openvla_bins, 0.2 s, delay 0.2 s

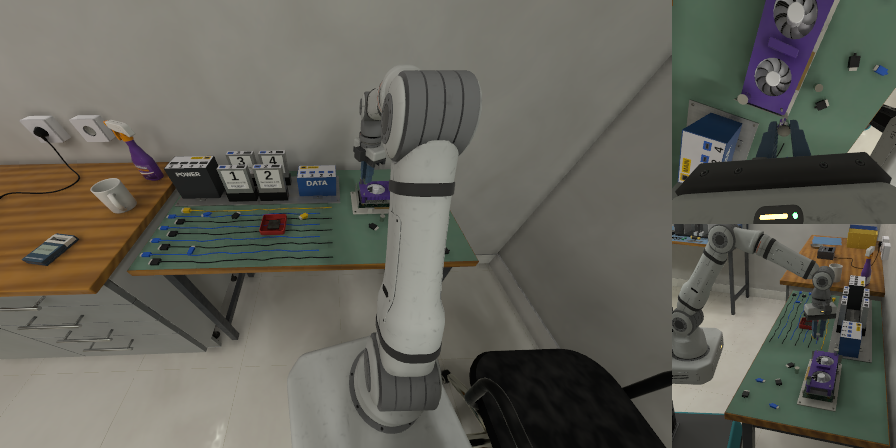R 102 -158 759, 0 69 72, 48 64 -61, 17. Camera 590, 0 -69 -72

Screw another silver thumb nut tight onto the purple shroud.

128 135 135 128 92 90 1
